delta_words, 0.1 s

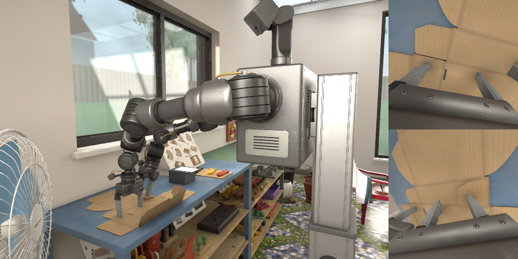R -245 411 1177, -27 92 -27, 44 37 82, 60. L -273 432 1043, 0 100 0, 51 0 86, 109. Base. Camera 447, 0 10 100, 100 1 0

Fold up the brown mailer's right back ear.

R left 3 down 3 tipaway 2 cw 1 tipright 1 L down 12 near 1 tipaway 0 open 1 B500500500
